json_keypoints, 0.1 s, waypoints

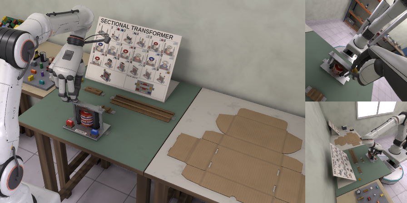R 499 7 128, 0 0 -100, -100 -3 0, 13, tips 18 50 176, 34 82 177, 9 86 178, -14 58 85, -30 58 77. Base. Camera -436 -604 899, 77 24 -58, 33 -94 5
{"arm": {"points": [499.1, 6.8, 248.4, 515.0, 7.2, 128.4, 482.3, 6.3, 128.5], "thumb": [17.9, 49.5, 175.5], "index": [34.1, 81.5, 176.6], "middle": [8.5, 85.5, 177.5], "ring": [-13.7, 57.8, 85.0], "little": [-29.9, 57.6, 77.0]}, "base": [0.0, 0.0, 0.000]}

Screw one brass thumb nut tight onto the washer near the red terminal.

{"arm": {"points": [498.2, 6.7, 249.7, 507.6, 4.2, 129.7, 488.1, 8.5, 129.8], "thumb": [26.6, 88.9, 157.9], "index": [29.8, 64.4, 169.9], "middle": [7.1, 64.6, 167.3], "ring": [-14.7, 58.8, 81.0], "little": [-29.9, 58.6, 74.0]}, "base": [-0.6, -0.1, 0.000]}
